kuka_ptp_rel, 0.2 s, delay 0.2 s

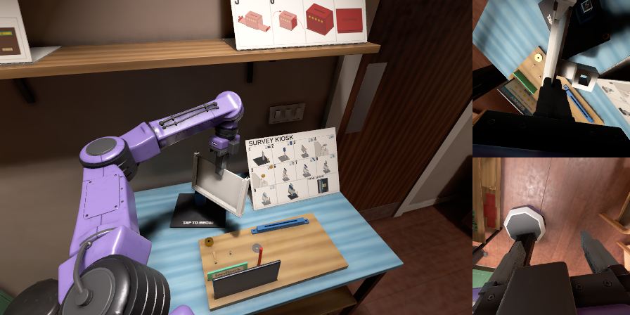R joints 82 94 127 123 -10 -151 96, 344 -395 392, 0 0 -100, 0 -100 0, 94. L joints 110 80 74 84 -31 -137 -22, 435 520 282, -24 -5 -97, 95 19 -24, 3. Torso joints 824. Base. Head 49 37. Camera 108 66 755, 52 60 -60, 75 -66 0

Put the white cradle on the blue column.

L: PTP_REL {A1 1.67, A2 1.52, A3 -0.60, A4 -2.33, A5 1.19, A6 -1.20, A7 5.69}
L: GRIP(0.0)
